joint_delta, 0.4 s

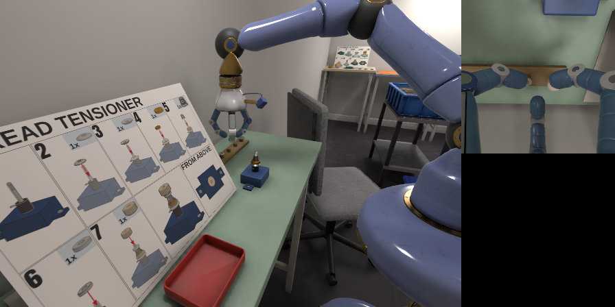R joints 62 53 69 86 -50 76 -31, 537 -195 94, 0 -1 -100, 74 67 0, 28, tips 0 -22 132, 19 11 132, -19 10 132. Torso joints 507. Base. Camera 438 436 357, 14 -89 -44, -99 -15 -1

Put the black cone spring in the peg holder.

R585416566684543441578500t500500500i500500500m500500500 B500500500
